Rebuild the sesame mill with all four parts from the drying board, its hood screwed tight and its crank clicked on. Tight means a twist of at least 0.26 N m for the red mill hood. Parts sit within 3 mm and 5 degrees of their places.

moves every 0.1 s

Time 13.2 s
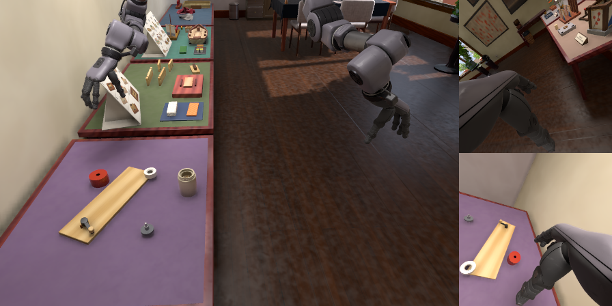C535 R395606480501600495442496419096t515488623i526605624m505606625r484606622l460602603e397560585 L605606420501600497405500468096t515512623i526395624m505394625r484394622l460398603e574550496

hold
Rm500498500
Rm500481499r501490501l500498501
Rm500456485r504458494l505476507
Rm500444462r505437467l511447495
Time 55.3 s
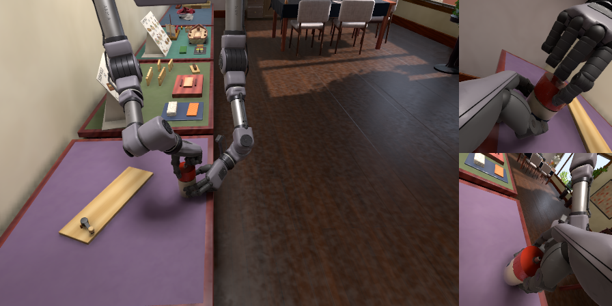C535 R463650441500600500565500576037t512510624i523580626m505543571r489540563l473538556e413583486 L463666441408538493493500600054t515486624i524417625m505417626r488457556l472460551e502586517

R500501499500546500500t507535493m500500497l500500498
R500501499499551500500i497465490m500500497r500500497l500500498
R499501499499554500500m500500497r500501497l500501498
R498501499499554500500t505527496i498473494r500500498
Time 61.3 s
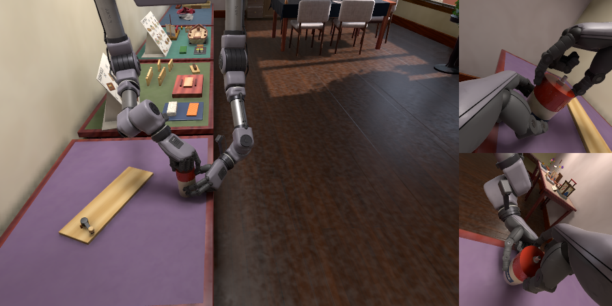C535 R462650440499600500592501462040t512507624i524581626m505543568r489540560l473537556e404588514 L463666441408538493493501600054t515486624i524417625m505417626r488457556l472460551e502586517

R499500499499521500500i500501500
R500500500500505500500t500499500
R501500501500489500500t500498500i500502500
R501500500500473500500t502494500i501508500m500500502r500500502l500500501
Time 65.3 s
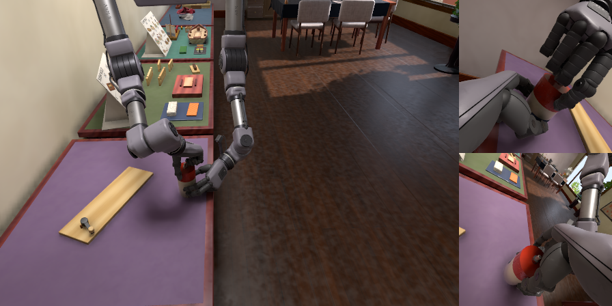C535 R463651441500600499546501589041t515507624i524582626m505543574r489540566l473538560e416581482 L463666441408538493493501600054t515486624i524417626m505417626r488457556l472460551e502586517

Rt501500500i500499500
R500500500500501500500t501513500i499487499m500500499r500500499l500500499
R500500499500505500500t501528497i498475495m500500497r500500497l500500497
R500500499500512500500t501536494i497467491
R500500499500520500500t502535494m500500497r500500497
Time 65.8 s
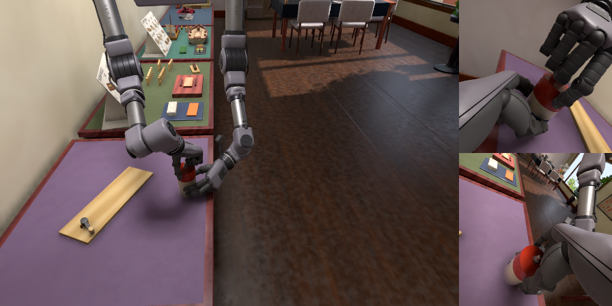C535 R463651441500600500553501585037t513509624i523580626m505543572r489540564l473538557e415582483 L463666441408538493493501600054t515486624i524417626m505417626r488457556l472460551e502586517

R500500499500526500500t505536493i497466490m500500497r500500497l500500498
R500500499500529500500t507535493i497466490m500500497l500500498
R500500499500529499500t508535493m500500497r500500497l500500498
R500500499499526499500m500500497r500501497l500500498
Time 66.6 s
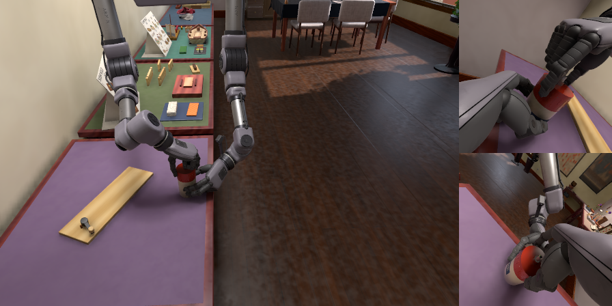C535 R463651440499600500595501532036t511510624i523580626m505543565r488542557l473538553e406587498 L463666441408537494493500600054t515486624i524416626m505416626r488457556l472460551e502586517

R500500499500517499500t510535493m500501498r500501499l500501498
R500500499500513500500
R500500499499509500500t513535493i497465490l500501499 Lt506456485i499526495m499526493
R500500500500496500500 L500500500500500500500
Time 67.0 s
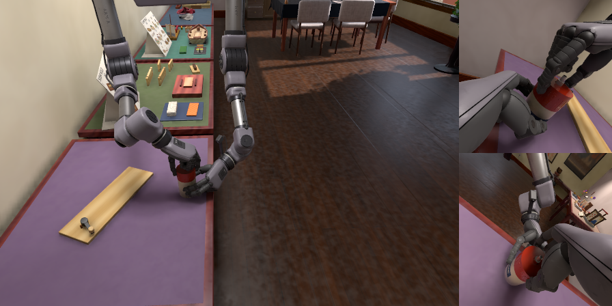C535 R463651440500600500599500512036t508511624i523579626m505544563r488543556l472539551e405588503 L463666441407538495494500600054t514485624i524416626m505415626r488457556l472460551e502586517

R500500500 Li499527495m499527492
R501500498500498500500t515535493m500501500l500501500
R500500501
hold
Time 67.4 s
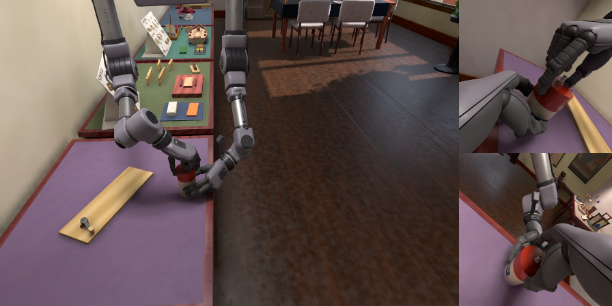C535 R463651440500600500598500518037t511510624i523579626m505545563r488543556l472540551e405587501 L463666441407538496496500600054t514485624i524416626m505415626r488457556l472460551e502585516

R500500500t507518499i498482497
Rt499500500i500499500m500499500l500499500
Rt500499500i500501500
Lt508456485i499526495m499526493
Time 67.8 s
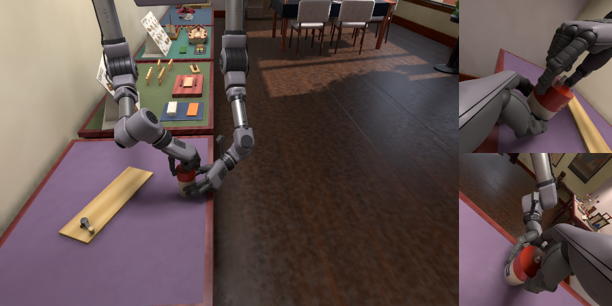C535 R463651440500600500598500518040t510508624i524581626m505544563r488543556l472539551e405587501 L463666441407538495495500600054t514486624i524416626m505416626r488457556l472460551e502585516

Rt501500500i500501500
Rt501499500
Rt501496500i500505500
Rt504494500i501508500m500499505r500498505l500499504
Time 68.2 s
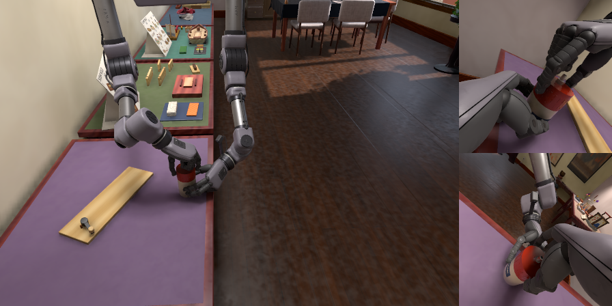C535 R463651440500600500599500517044t511506624i524584626m505544563r488543556l472539551e405587501 L463666441407538494494500600054t517486624i524416626m505417626r488457556l472460551e502586517

Rt504497500i501506500m500498507r500499505
Ri500502500m500499509r500500506l500500505
Rt501501500m500500506r500499505l500499505
Rt501501500m500501504r500499505 Lt504455484i499525495m499524493
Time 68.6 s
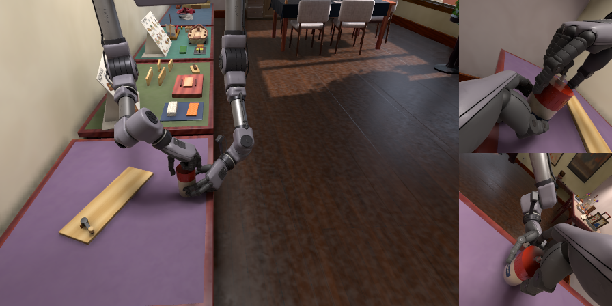C535 R463651440500600500599500517047t514503624i524588626m505543572r489541563l473538558e405587501 L463666441407538494494500600054t517486624i524417626m505417626r488457556l472460551e502586517

R500495500t501503500i500498500m500501503l500499503 Li499525495m499524493
R500486500t501506500i500494500 Lt503455484i499525495m499524493
R498474498t500509500i499491500m500500501 Li499525496m499524494
R493463496499500500500t500511500i499490500
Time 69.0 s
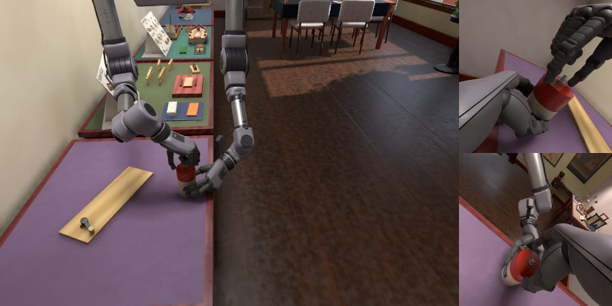C535 R462643440500600500599500517037t515510624i524581626m505544575r489541566l473538560e405588502 L463666441407538494494500600054t515486624i524417625m505416626r488457556l472460551e502586517

R481464490t500510500
R466478482498500501500t500507500i500495500
R455491475497501501500t500501500i500496500
R453499475t500501500
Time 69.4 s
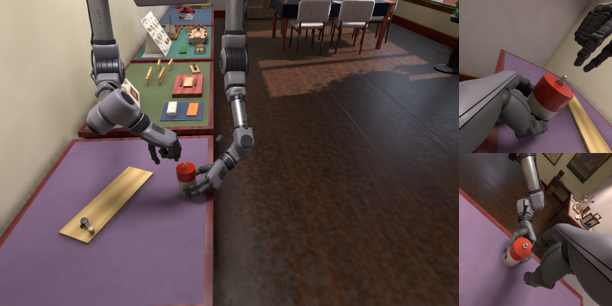C535 R448635432499600497599502516026t515518624i523574626m505543574r489541566l473538560e394587499 L463666441408538494494500600054t515486624i524417625m505416626r488457556l472460551e502586517

R452503475498501501500i500495499
R451504474496501501500t501510499i499489498m500500498r500500498l500500498
R451505474496500501500t500501500i500501500m500500499r500499500l500500499
R453506476497500501500m500500501l500500501
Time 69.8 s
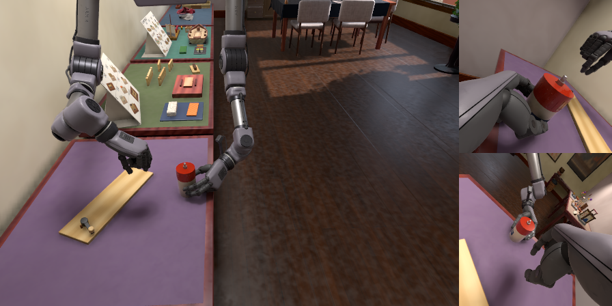C535 R427636421498600493599503515019t515522624i522569625m505543573r489540565l473538558e378584491 L463666441408538494494500600054t515486624i524417625m505416626r488457556l472460551e502586517

R453506475497501501500m500500501l500500501
R453505475496501501500i500502500r500500501
R452505475496501501500
R452505474496501501500
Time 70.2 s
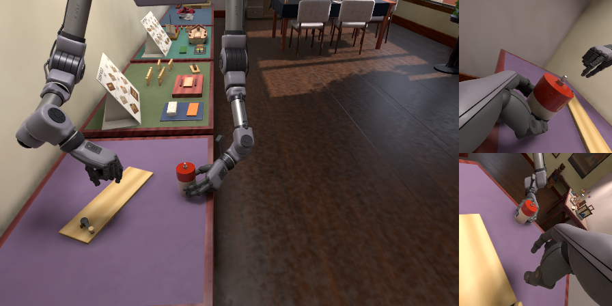C535 R407639411497599488599505514024t515519624i523573625m505543574r489540566l473538559e366579485 L463666441408538494494500600054t515486624i524417625m505416626r488457556l472460551e502586517

R455509475497501501500
R455516476497500501500 Li499525495m499525493
R465524482497500501500 Li499525495m499525493
R477533489497501501500 Li499525495m499525493
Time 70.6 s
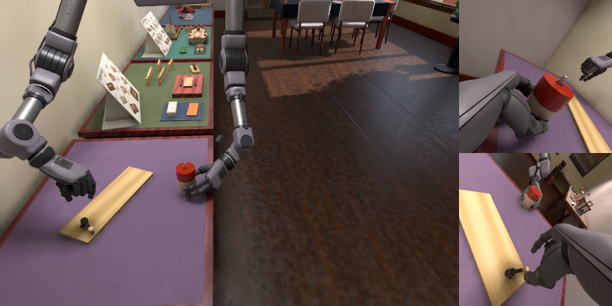C535 R390646402496599484599506513024t515519624i523573625m505543574r489540566l473538559e362574477 L463666441408538494494500600054t515486624i524417625m505417626r488457556l472460551e502586517

R491533495 Lt506455485i499525496m499524494
R498525499 Li499525496m499524494
R500515499499500501500 Li499525496m499524494
R501508500 Li499525495m499524493
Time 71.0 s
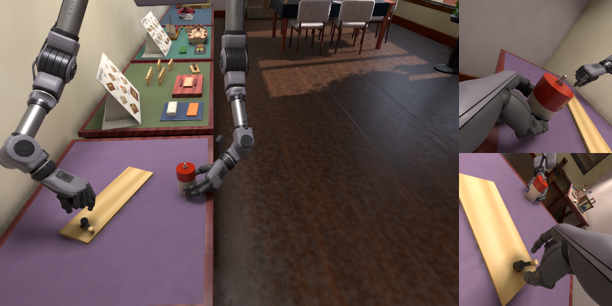C535 R389656401495598483599507512024t515519624i523573625m505543574r489540566l473538559e365574473 L463666441408538494494500600054t515486624i524417625m505417626r488457556l472460551e502586517

R501504500 Li499525495m499524493
Li499525495m499524493
Li499525496m499524493
Li499524496m499524493
Li499524496m499524494
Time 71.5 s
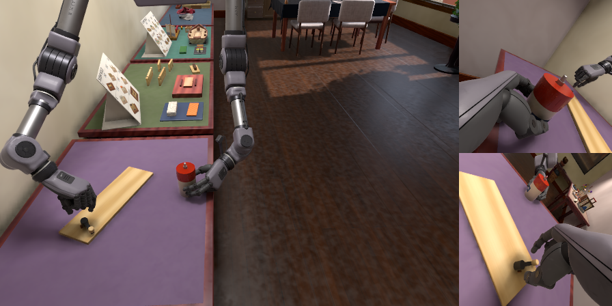C535 R389656401495598483599507512024t515519624i523573625m505543574r489540566l473538559e366574473 L463666441408538494494500600054t515486624i524417625m505417626r488457556l472460551e502586517

R500505500t500504500i500497500 Li499524496m499524494
R500515500500499500500t500506500i500495500 Li499524496m499524494
R501522499 Li499524496m499524493
R501523499499499501500t500505500i500496500 Li499524496m499524493
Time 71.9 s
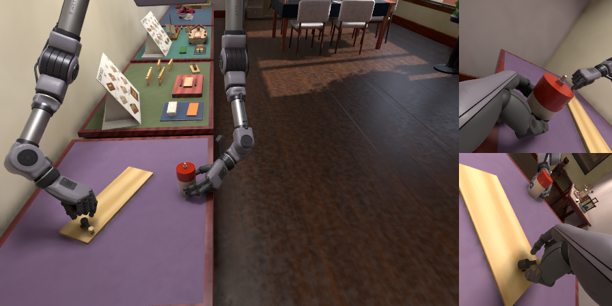C535 R389663401496598483599507513016t515525624i522569625m505543574r489540566l473538559e369573470 L463666441408538494494500600054t515486624i524417625m505417626r488457556l472460551e502586517

R500520500t500504500i500495500 Li499524496m499524493
R500514501t500504500 Li499524496m499524494
R500507500t500504500i500495500 Li499524496m499524494
Rt500504500i500495500 Lt505455484i499524496m499524493
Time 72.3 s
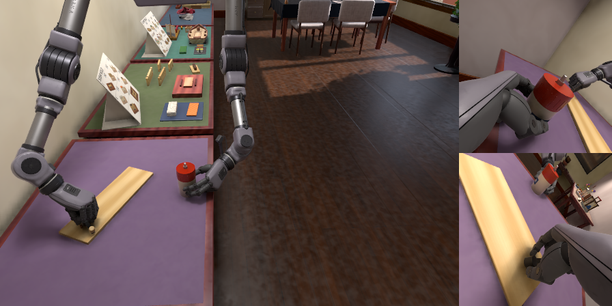C535 R389668401495598482599508514009t515529624i522564626m505543574r489540566l473538559e372572465 L463666441408538494494500600054t515486624i524417625m505417626r488457556l472460551e502586517

Rt500504500i500495500 Li499524496m499524493
R500500500t500501500i500499500 Li499524496m499524494
Rt501505498i500495498m500500499r500500499l500500499 Li499524496m499524494
Rt501510497i499491497m500500497r500500497l500500497 Li499524496m499524494
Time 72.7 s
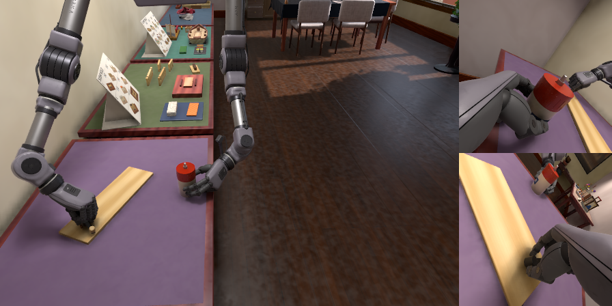C535 R389668401495598482599508514007t515530624i522562625m505544574r489540566l473538559e372572465 L463666441408538494494500600054t515486624i524417625m505417626r488457556l472460551e502586517

Rt501513496i499488495 Li499524496m499524493
Rm500500497r500500497 Li499524496m499524493
Rt502512497i499488496m500500497r500500497l500500498 Li499524496m499524494
R500495499m500500497r500500497l500500498 Li499524496m499524494
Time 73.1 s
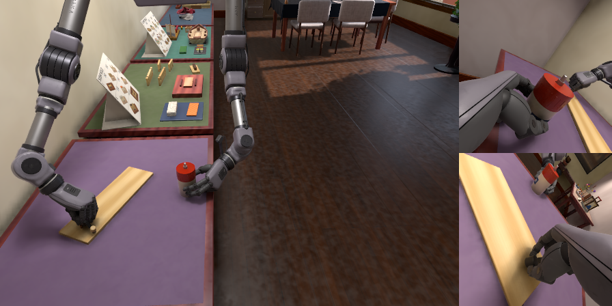C535 R389668401495598482599508514005t514532624i522560625m505544570r489540562l473538556e372572465 L463666441408538494494500600054t515486624i524417625m505417626r488457556l472460551e502586517

R500486499m500500497r500500497l500500498 Li499524496m499524494
R504475502499499499500m500500497r500500497l500500498 Lt504455484i499524496m499524493
R513467509499497497500 Li499524496m499524493
R525467516498496496500t503512497m500500497r500501498l500501498 Li499524496m499524493
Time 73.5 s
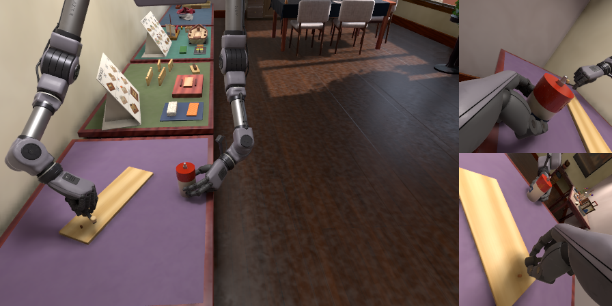C535 R393657403497598480599506516005t514532624i522561625m505544566r489540558l473538554e368575474 L463666441407538494494500600054t515486624i524417625m505417626r488457556l472460551e502586517

R537473521498496495500 Li499524496m499524494
R544480525497495495500 Li499524496m499524494
R546483526497495494500m500501498r500501499l500501499 Li499524496m499524494
R546483526497495494500 Lt506455484i499524496m499524493
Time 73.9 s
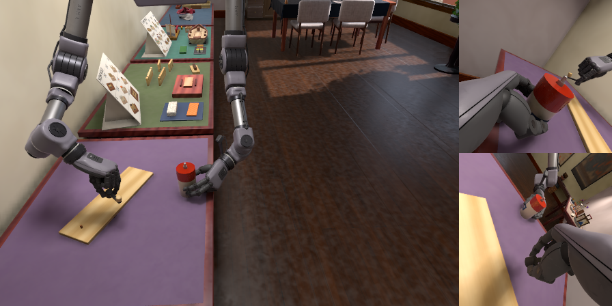C535 R411648413505597476597500522005t514532624i522561625m505544564r488541557l473539552e367580487 L463666441408538494494500600054t514486624i524417625m505417626r488457556l472460551e502586517

R545483525497494494500 Li499524496m499524493
R544483525497494494500t504511497r500501499l500501499 Li499524496m499524493
R545483525497494494500 Li499524496m499524493
R545483525497495494500 Li499524496m499524493
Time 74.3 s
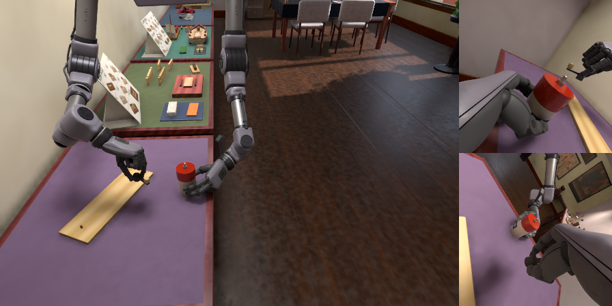C535 R428641422514595472595495530006t515532624i522561625m505545563r488542556l472540551e373584497 L463666441407538494494500600054t515486624i524417625m505417626r488457556l472460551e502586517

R545484525497495494500 Li499524496m499524494
R546485526497494494500 Li499524496m499524494
R546487526497495495500 Li499524496m499524493
R545491525497495495500 Li499524496m499524493
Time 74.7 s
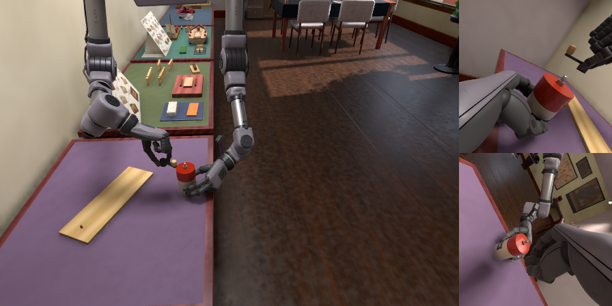C535 R449634434524592469592489538006t515532624i522561625m505545563r488542556l472540551e385587507 L463666441407538494494500600054t515486624i524417625m505417626r488457556l472460551e502586517

R541496523498496495500 Li499524496m499524493
R531502517499497497500 Li499524496m499524493
R521505512 Li499524496m499524493
R511506506500499499500 Li499524496m499524493
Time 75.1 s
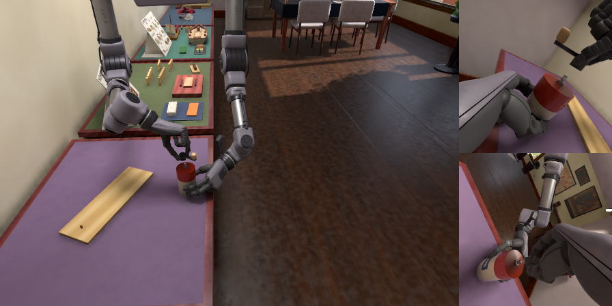C535 R461635440528591468590486541006t515532624i522561625m505545563r488542556l472540551e396588514 L463666441408538494494500600054t515486624i524417625m505417626r488457556l472460551e502586517

R504505502 Li499524496m499524493
Li499524496m499524493
R500501500t501512496r500501500 Li499524496m499524493
Li499524496m499524493
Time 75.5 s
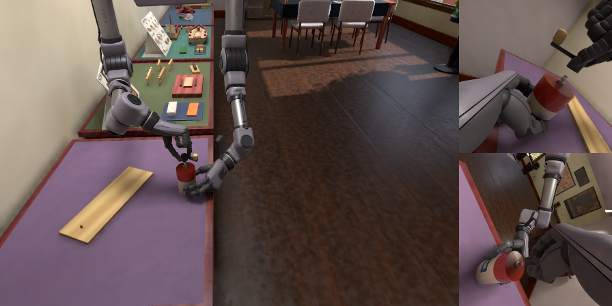C535 R462636440529590468590486541006t515532624i522561625m505545563r488543556l472540551e397588514 L463666441408538494494500600054t515486624i524417625m505417626r488457556l472460551e502586517

Li499524496m499524493
Li499524496m499524493
R499501500500500498500 Li499524496m499524493
R498503500499500496500 Li499524496m499524493
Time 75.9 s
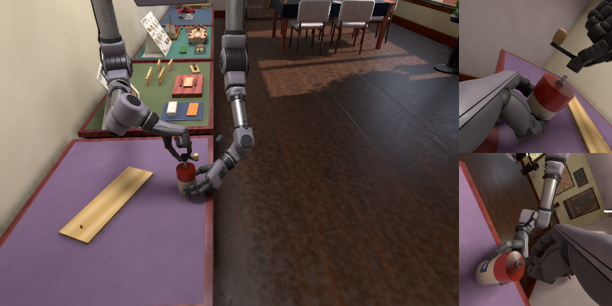C535 R462637440531590468590484542006t514532624i522561625m505545563r488543556l472540551e396588514 L463666441408538494494500600054t515486624i524417625m505417626r488457556l472460551e502586517

R498505500499500495500 Li499524496m499524493
R499505500 Li499524496m499524493
R500505500 Li499524496m499524493
R501505500t504511497 Li499524496m499524493
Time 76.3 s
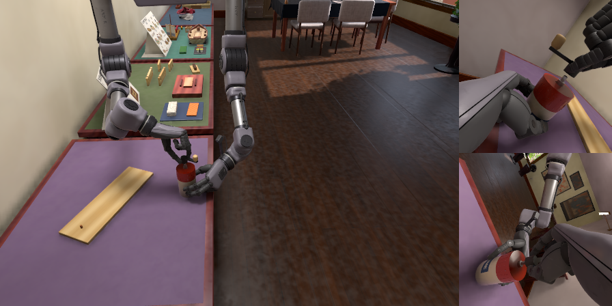C535 R461639441534588468589481542006t514532624i522561625m505545563r488543556l472540551e395588514 L463666441408538494494500600054t515486624i524417625m505417626r488457556l472460551e502586517

R501505500 Li499524496m499524493
R500504500 Li499524496m499524493
R500504499 Li499524496m499524493
R500505500 Li499524496m499524493
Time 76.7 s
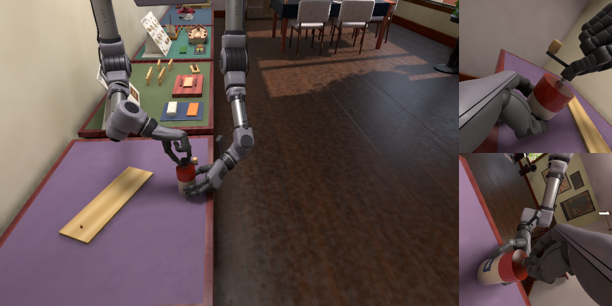C535 R462641440534588467589481542006t515532624i522561625m505545563r488543556l472540551e395588514 L463666441408538494494500600054t515486624i524417625m505417626r488457556l472460551e502586517

R500505500 Li499524496m499524493
R500505500 Li499524496m499524493
R500504500 Li499524496m499524493
Li499524496m499524493
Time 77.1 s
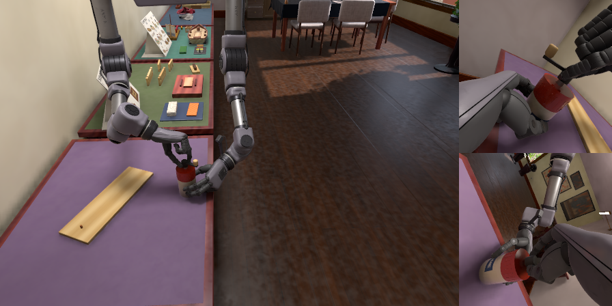C535 R462642440534588467589481542006t515532624i522561625m505545563r488543556l472540551e396588514 L463666441408538494494500600054t515486624i524417625m505417626r488457556l472460551e502586517

Li499524496m499524493
Li499524496m499524493
Li499524496m499524493
Rt501506499i499494498 Li499524496m499524493
Rt501500500i500499500 Li499524496m499524493
